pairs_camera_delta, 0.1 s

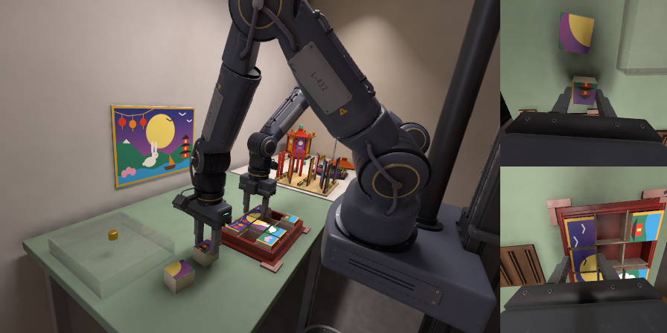R 15 149 786, -9 96 27, 85 22 -49, 53. L -108 195 604, -9 96 27, -79 -24 57, 46. Base. Camera 404, 10 -96 -27

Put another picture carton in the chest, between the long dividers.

R: position x=+0 y=-7 z=-2 | L: position x=+1 y=-6 z=-2 grip=-3
